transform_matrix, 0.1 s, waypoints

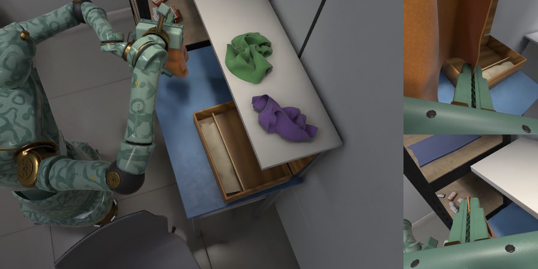R 642 -83 442, 55 74 -37, 80 -60 -1, 2. L 614 -102 223, 62 -75 -23, -77 -64 0, 2. Base. Camera 434 -704 1144, 18 35 -92, 90 -44 0
right matrix: 0.230 0.800 0.554 0.642 0.293 -0.600 0.744 -0.083 0.928 -0.009 -0.372 0.442; gripper: 0.002
left matrix: 0.145 -0.771 0.620 0.614 -0.177 -0.637 -0.750 -0.102 0.973 -0.001 -0.229 0.223; gripper: 0.002
base: 0.000 0.000 0.000

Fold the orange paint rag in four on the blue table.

right matrix: 0.230 0.799 0.555 0.642 0.292 -0.601 0.744 -0.084 0.928 -0.009 -0.372 0.443; gripper: 0.001
left matrix: 0.149 -0.771 0.620 0.613 -0.169 -0.637 -0.752 -0.101 0.974 0.007 -0.225 0.223; gripper: 0.000
